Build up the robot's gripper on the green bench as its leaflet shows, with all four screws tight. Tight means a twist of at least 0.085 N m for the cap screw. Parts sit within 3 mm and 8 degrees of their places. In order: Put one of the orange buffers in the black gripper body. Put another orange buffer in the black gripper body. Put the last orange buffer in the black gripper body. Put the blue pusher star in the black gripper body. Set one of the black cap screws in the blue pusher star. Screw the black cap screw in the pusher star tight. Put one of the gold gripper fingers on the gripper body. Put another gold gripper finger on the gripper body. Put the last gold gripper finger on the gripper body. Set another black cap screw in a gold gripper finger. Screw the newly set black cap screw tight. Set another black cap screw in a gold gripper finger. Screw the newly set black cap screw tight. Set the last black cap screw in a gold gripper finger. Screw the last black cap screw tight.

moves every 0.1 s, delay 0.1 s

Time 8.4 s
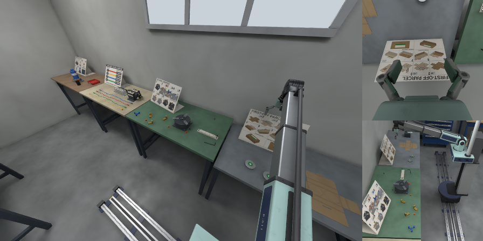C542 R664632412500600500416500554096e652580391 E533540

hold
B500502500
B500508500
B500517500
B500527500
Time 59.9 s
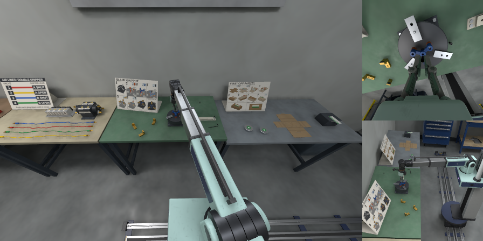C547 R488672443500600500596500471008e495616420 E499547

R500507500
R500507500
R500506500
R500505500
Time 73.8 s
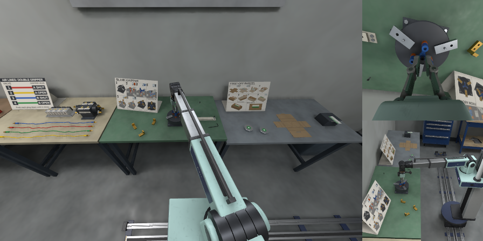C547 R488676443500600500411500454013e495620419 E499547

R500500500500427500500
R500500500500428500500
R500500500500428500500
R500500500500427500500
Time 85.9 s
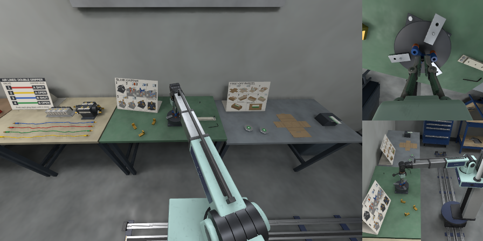C547 R488678443500600500590500544008e495622419 E499547

hold
hold
hold
R500497500
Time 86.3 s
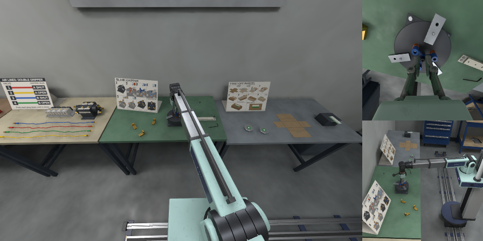C547 R488678443500600500590500544013e495622419 E499547

R500494500500496500500
R500494500500475500500
R500496500500452500500
R500499500500435500500
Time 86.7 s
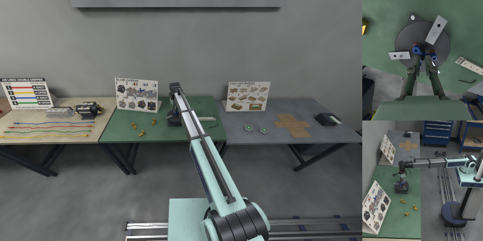C547 R488676443500600500577500564013e495620419 E499547

R500500500500429500500
R500500500500428500500
R500500500500427500500
R500500500500427500500
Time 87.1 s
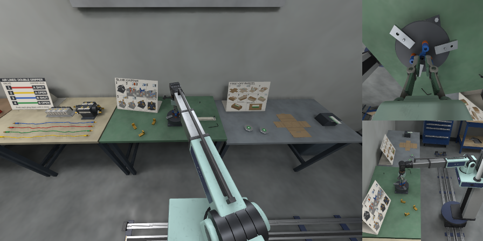C547 R488676443500600500513500599013e495620419 E499547

R500500500500427500500
R500500500500427500500
R500500500500427500500
R500500500500427500500
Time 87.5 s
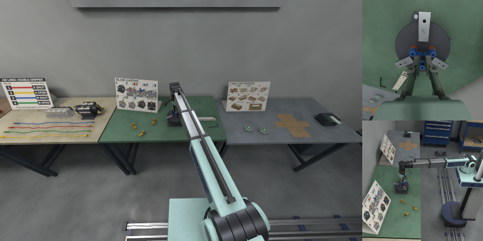C547 R488676443500600500432500574013e495620419 E499547

R500500500500427500500
R500500500500427500500
R500500500500427500500
R500500500500427500500
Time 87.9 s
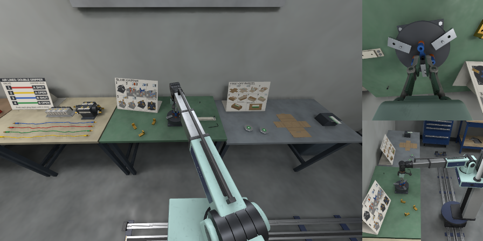C547 R488676443500600500400500495013e495620419 E499547

R500500500500427499500
R500500500500427499500
R500500500500427500500
R500500500500427500500
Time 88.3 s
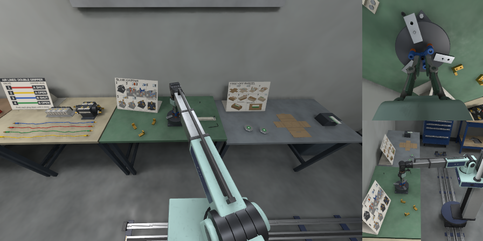C547 R488676443500600500439500420013e495620419 E499547

R500500500500428500500
R500500500500428500500
R500500500500427500500
R500500500500427500500
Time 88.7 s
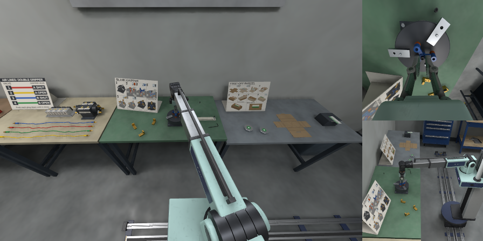C547 R488676443500600500521500402013e495620419 E499547

R500501500500431500500
R500504500500451500500
R500506500
R500506500
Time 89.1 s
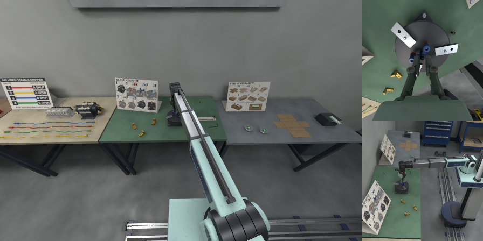C547 R488677443500600500581500442013e495621419 E499547

hold
hold
hold
R500500500500500500487
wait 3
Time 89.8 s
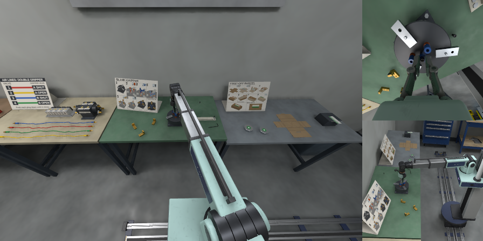C547 R488678443500600500583500444013e495622419 E499547

hold
hold
hold
hold
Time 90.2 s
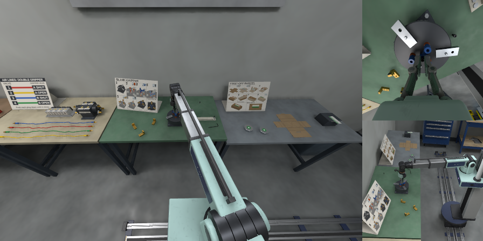C547 R488678443500600500583500444008e495622419 E499547

R500500500500504500500
R500500500500524500500
R500500500500547500500
R500500500500564500500
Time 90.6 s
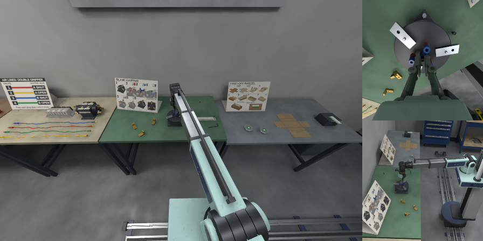C547 R488678443500600500567500426008e495622419 E499547

R500500500500570500500
R500500500500571500500
R501500500500572500500
R501500500500572500500
